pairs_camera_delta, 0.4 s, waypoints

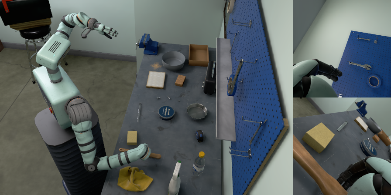R -15 352 1679, 0 68 73, 18 -72 67, 26, tips 13 20 104, 18 58 105, 3 59 105. L -187 -341 1483, 80 47 37, -40 -3 91, 81, tips 13 10 103, 18 -89 104, 3 -90 105. Camera 1537, -1 -69 -73

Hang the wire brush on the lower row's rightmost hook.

R: position x=+63 y=-75 z=-107 rotation rx=+3.2 ry=+21.3 rz=+11.3 grip=-15 thumb thumb_x=+1 thumb_y=+12 thumb_z=-3 index index_x=+0 index_y=-8 index_z=-2 middle middle_x=+0 middle_y=-4 middle_z=-1 | L: position x=+0 y=+0 z=+0 index index_x=+0 index_y=+0 index_z=+0 middle middle_x=+0 middle_y=+0 middle_z=+0
